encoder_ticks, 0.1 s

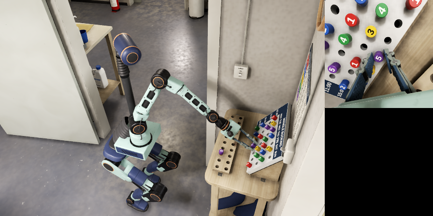R joints -35 25 -32 108 -28 -5 86, 712 74 841, 83 0 -56, -40 -71 -58, 31. Torso joints 101. Base. Camera 748 -1003 2115, -34 65 -68, 92 38 -10
1647,2331,1686,3275,1731,1989,3032,31,101,0,0,2048

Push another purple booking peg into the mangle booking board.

1647,2331,1686,3275,1731,1988,3032,45,101,0,0,2048
